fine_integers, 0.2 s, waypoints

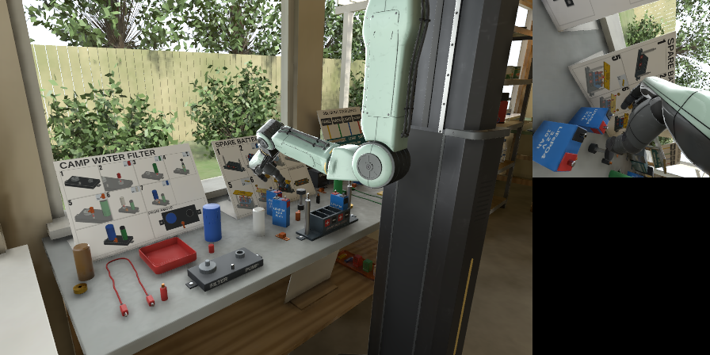R 99 -467 136, -59 -19 -79, 31 -95 0, 47, tips 20 11 149, 20 101 150, 8 52 89, -13 48 80. Base. Camera 605 536 481, -41 -86 -28, -90 43 -1
9882,-46729,13558,28464,4480,-9776,4688,1977,1090,14871,1966,10139,15012,781,5237,8943,-1326,4841,7951,0,0,0

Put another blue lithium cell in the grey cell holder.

9797,-46666,12456,28383,4431,-9813,4726,1987,1109,14870,1969,10155,15013,783,5235,8931,-1323,4834,7887,5,0,-1
